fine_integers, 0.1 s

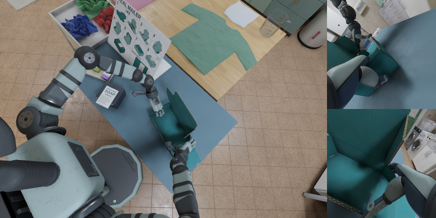R 496 -156 914, -1 48 -88, 96 -23 -14, 81, tips 13 -31 89, 17 110 89, 3 111 91, -11 111 88. L 507 61 880, -2 -14 -99, 13 98 -14, 10, tips 13 -34 102, 17 -56 104, 3 -57 104, -10 -57 101. Base. Camera 310 -179 1814, 25 23 -94, 79 -61 6
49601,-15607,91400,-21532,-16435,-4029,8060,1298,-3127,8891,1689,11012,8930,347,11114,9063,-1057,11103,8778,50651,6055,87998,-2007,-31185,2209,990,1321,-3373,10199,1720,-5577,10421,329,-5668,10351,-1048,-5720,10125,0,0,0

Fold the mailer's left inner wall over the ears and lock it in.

49602,-15415,91300,-21485,-16464,-4021,8060,1415,-3123,8979,1931,10672,9215,309,11052,9134,-1038,10998,8862,50693,6098,87926,-2027,-31191,2262,0,1667,-5812,8811,1725,-3927,9827,343,-5086,10147,-1048,-5420,10125,-2,0,-1
